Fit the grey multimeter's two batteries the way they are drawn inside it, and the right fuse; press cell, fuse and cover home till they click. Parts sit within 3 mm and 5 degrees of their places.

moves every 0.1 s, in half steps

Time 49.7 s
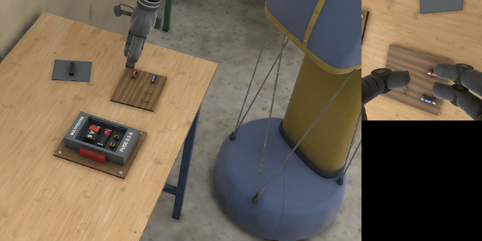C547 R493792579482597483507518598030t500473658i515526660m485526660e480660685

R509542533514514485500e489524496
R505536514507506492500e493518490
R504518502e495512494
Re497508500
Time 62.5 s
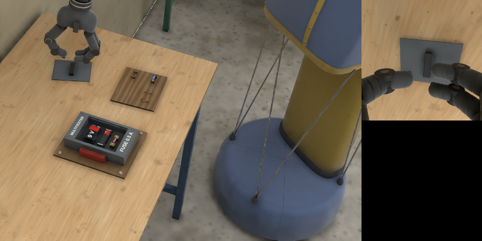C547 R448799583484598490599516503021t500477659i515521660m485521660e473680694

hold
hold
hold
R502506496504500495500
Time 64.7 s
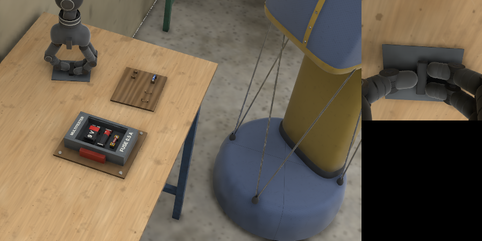C547 R449810583500600500600500504012t500482659i515516660m485516660e471685682

Rt500503497i500497498m500498498
hold
Rt500504498i500497499m500497499
Rt500504499i500497499
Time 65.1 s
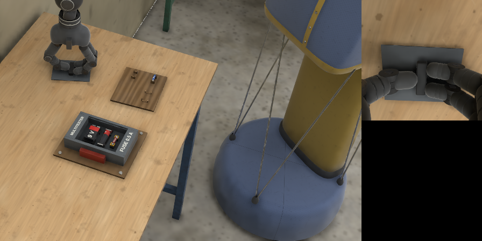C547 R449810583500600500600500504010t500483657i515515660m485516659e471685682

hold
Rm500497499
Ri500496499
R503488500
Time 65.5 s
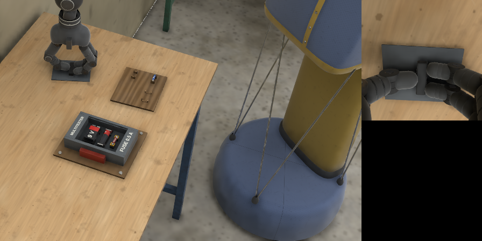C547 R449810583500600500600500504010t500483658i515515660m485516659e471685682

R504476499
R508460491496500505500
R511450482491502512500
R517438470484504519500e509470528
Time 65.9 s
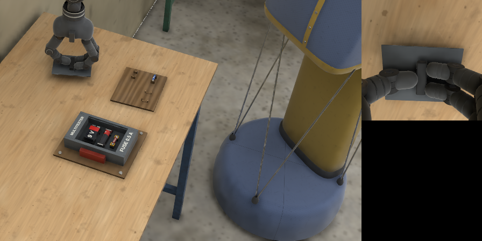C547 R450802580494600496600506503010t500483658i515515660m485516659e472682685

R525432456480504527500e509470528
R533430438477506530500e508476514
R540438420475510526500e506482491
R545456404478514517500e502492459
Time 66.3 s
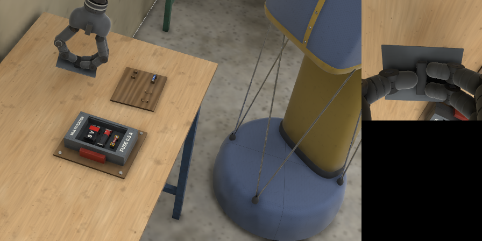C547 R457788565474594480597525494010t500483658i515515660m485516660e474675686

R549476391484516505500e499502428
R548492387486516495500e500510413
R548494387487516492500e501516412
R549498389488518491500e505518406
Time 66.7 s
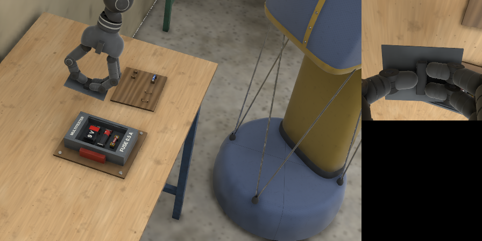C547 R467786540474593474596521479010t500483658i515515660m485516660e475675668

R548500390493518488500e511518397
R544508392507514480500e519520378
R539520401518512471500e529528358
R528530424526508468500e539524361
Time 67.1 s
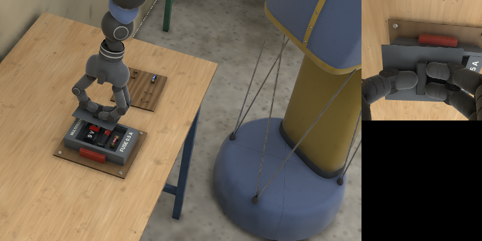C547 R476790518489598485595506470010t500483658i515515660m485516660e479679641

R521532447527504470500e549508369
R511528472520502480500e541502407
R508524487508502491500
R504516499503500498500
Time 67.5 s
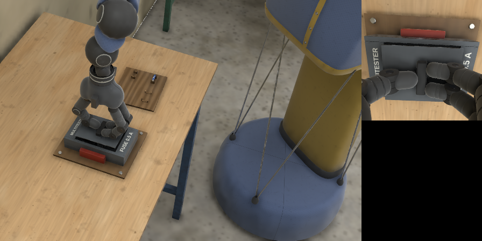C547 R478797513502600497595498469010t500483658i515515660m485516660e487680622

hold
R502498499
hold
hold
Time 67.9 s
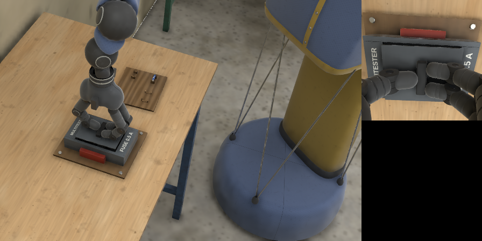C547 R478797513502600498595498469010t500483658i515515660m485516660e487681620

R503502498500502500500
R503506498502502499500
R502506499
R502504499502500499500
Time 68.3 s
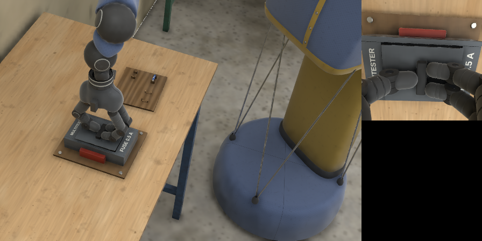C547 R478799513502600498595497468010t500483658i515515660m485516660e487682619

R501502502
R501500504
R502500503501500502500
R503502500504500502500
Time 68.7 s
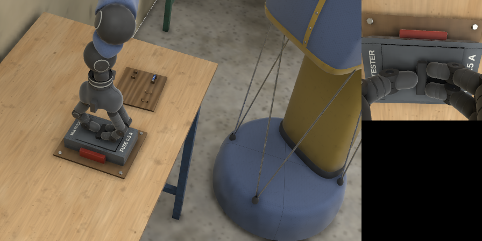C547 R478799513502600499595498468010t500483658i515515660m485516660e487683619

hold
R503500498503500500500
hold
hold
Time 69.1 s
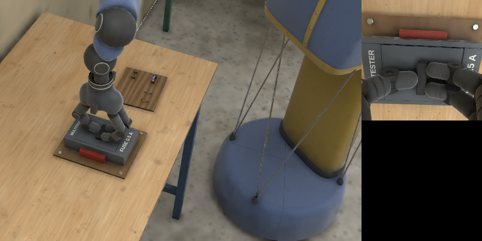C547 R478800513502600501595498468010t500483658i515515660m485516660e488683617

R502502499499500498500
R502508499
R502510499499500498500
R502514499
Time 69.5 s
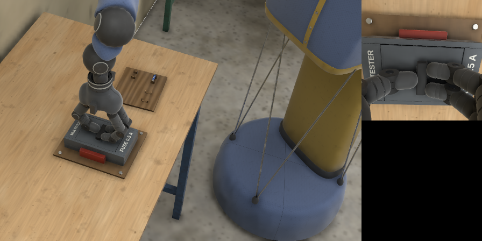C547 R478800513503600500595497468010t500483657i515515660m485516659e488683618

R502518499
R502520499
R502520499
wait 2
R502512499
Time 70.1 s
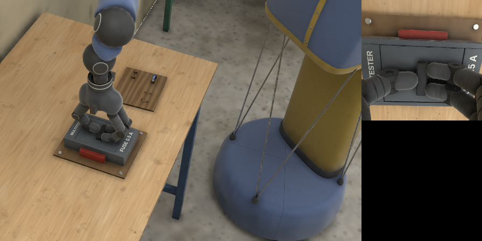C547 R478801513503600500595497468010t500483656i515515659m485516659e488684618

R502504499
R502496499
R502490499
R502488499
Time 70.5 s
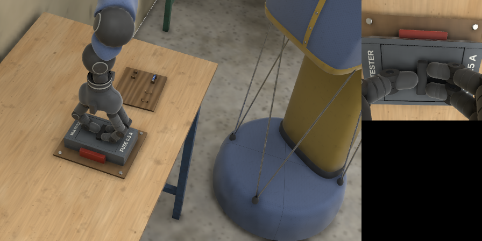C547 R478800513503600500595497468010t500483658i515516660m485516660e488684618

Rt500504498i500495497m500495498
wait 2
R502496499t500502499i500497499m500498499
Rt500499500i500500501m500501500
R502486499t500498500i500502500m500502500
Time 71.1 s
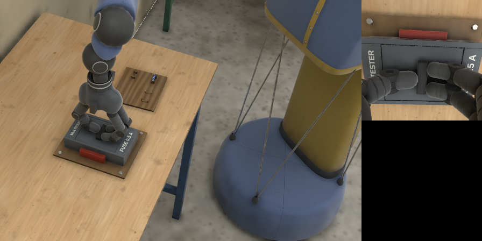C547 R478800513503600500595497468011t500483658i515516661m485517660e488683618

R502474499t500497500i500503500m500503500
R504462499t500496500i500504499m500504500e507480500
R507454502498500501500t500491500i500510500m500509500e512458503
R513442510494500505500t500485500i500515500m500514500e508440527
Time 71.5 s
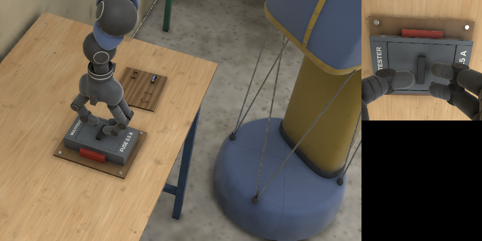C547 R478791514502600499595497468024t500476658i515523661m485523660e489677619

R520436523488500511500e493444555
R528432534482500516500e481452584
R533434541477500520500t500497501i500503499
R535432544474500522500
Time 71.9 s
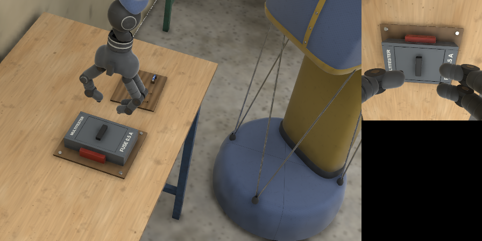C547 R483777521489598484595505468045t500466659i515533660m485533660e486664637

R538434541474500522500
R532446533480500517500
R521462522487500512500
R512482509
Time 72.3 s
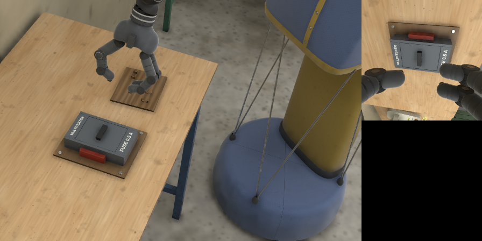C547 R489767527477593471593512467045t500466659i515533660m485533660e484658653

R506494501498500501500
hold
hold
hold
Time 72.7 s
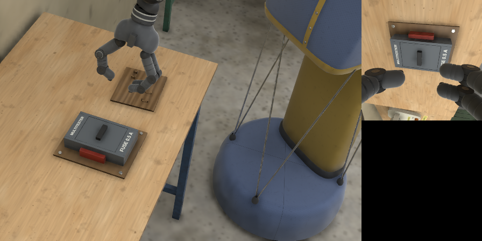C547 R489767527477593471593512466045t500466659i515533660m485533660e484658654

R503496500
R503496500
R501496502
hold
hold
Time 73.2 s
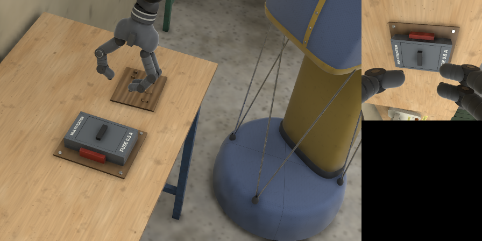C547 R488767528477593471593512466045t500466659i515533660m485533660e484657654

hold
hold
hold
hold
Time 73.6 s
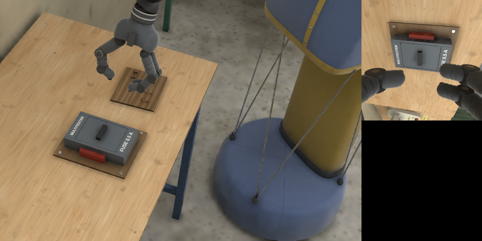C547 R488767527477593471593512467045t500466659i515533660m485533660e484657654

hold
hold
hold
hold
